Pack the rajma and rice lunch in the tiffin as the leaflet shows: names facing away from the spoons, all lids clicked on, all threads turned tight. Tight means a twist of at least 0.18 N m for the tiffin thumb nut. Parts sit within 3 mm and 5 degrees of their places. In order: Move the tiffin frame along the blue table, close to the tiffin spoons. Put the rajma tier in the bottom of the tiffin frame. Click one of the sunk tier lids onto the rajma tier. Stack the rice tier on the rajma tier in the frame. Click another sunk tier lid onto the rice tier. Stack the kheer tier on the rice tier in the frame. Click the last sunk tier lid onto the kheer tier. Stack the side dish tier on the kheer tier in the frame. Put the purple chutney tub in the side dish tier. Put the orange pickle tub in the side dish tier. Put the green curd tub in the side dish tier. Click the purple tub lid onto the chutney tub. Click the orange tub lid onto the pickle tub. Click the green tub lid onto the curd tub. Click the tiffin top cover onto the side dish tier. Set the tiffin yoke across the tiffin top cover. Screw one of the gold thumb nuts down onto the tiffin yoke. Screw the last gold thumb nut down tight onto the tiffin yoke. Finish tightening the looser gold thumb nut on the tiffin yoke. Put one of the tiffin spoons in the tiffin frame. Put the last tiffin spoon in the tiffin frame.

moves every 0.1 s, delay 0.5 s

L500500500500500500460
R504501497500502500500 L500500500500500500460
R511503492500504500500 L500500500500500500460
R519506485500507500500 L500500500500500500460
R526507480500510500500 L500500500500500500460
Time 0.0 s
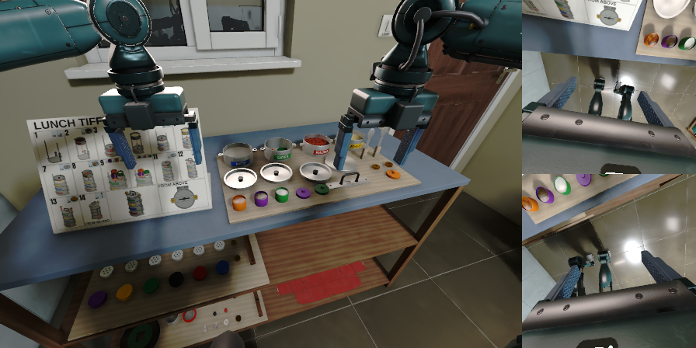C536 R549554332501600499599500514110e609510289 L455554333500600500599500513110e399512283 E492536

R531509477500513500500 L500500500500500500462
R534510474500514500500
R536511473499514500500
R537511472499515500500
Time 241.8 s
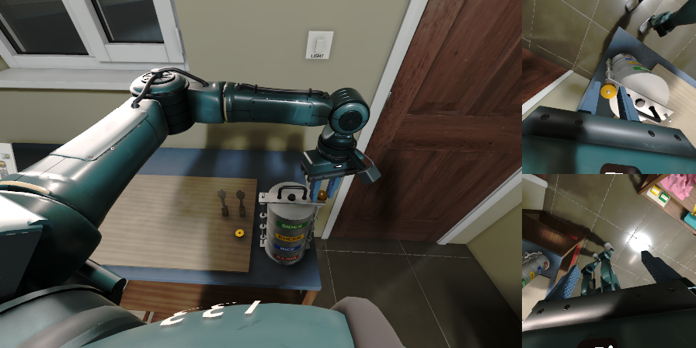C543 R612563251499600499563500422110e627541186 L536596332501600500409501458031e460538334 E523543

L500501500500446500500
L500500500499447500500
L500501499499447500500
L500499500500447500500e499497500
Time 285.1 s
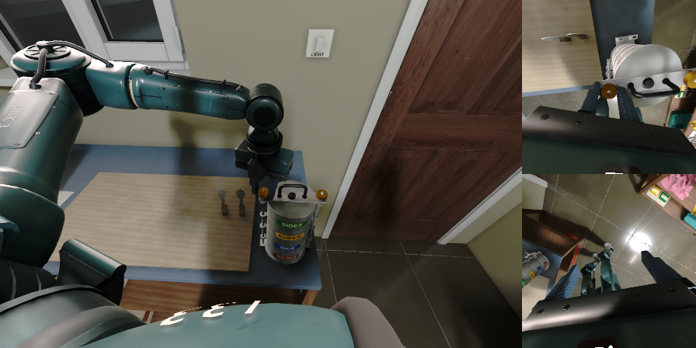C543 R611562251499600499563500422110e627540186 L501594334500600500598500478032e426528331 E523543

L500499500500447500500
L500500500500450500500e501497500
L500500500500468500500
hold
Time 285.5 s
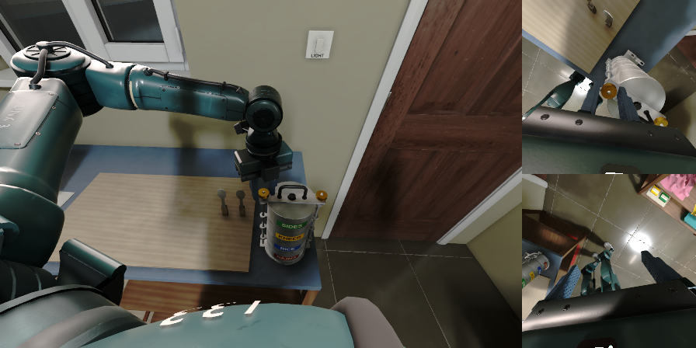C543 R611562251499600499563500422110e627541186 L501595334500600500584500554032e427527331 E523543

L500500500
L500500500500500500469
hold
hold
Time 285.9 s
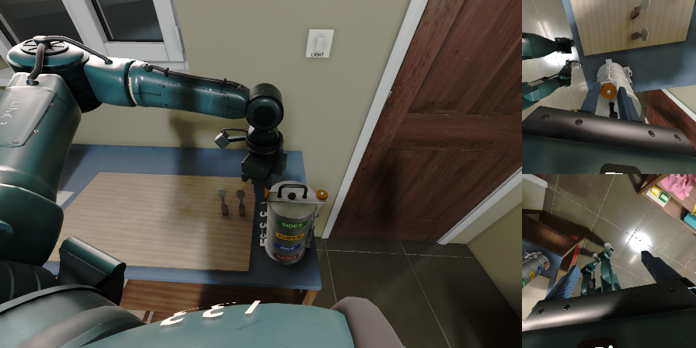C543 R612562251500600499563500422110e627541186 L501595334500600500527500596032e427526330 E523543

hold
L500500501500504500500
L500500501500522500500
L500500501500541500500e499501500
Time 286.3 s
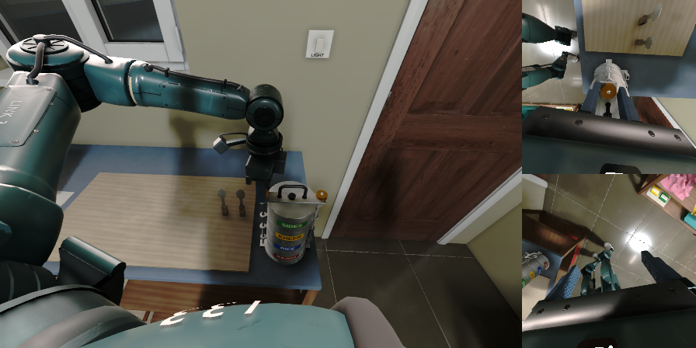C543 R612562251499600499563500422110e627541186 L501595334500600500523500597026e427526330 E523543

L500500500500551500500
L500500500500553500500
L500500500500553500500e498501500
L500500500500554500500
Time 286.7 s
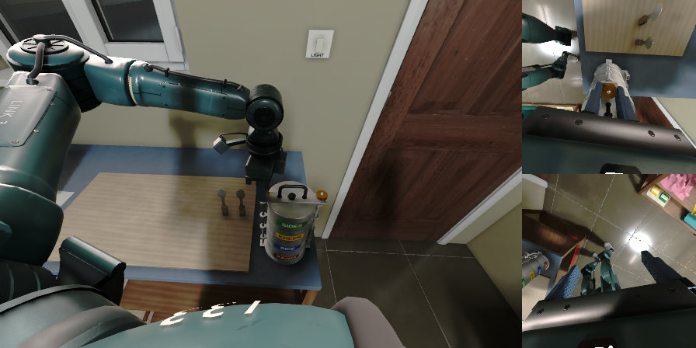C543 R612562251499600499563500422110e627541186 L501595334500600500525500597025e427526331 E523543

L500500500500554500500
L500500500500553500500
L500500500500553500500e499501500
L499500500500553500500
